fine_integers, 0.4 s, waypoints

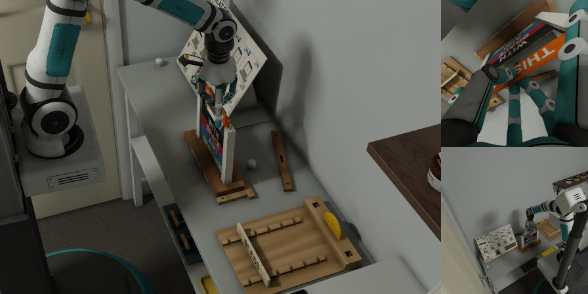R 515 63 256, 1 2 -100, 100 5 1, 4, tips 0 -9 146, 99 -33 140, 6 8 147, -6 8 146, -89 -29 145. Base. Camera 55 -1212 1360, 26 68 -69, 95 -32 4
51454,6301,25646,-21556,-22729,-305,378,0,-943,14576,9941,-3265,14030,599,828,14656,-585,814,14623,-8870,-2931,14503,0,0,0

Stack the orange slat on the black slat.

51438,6305,24915,-21566,-22735,-324,0,100,505,13585,10046,-3294,13985,-313,-131,13841,490,-408,13620,-8863,-2937,14503,0,7,0
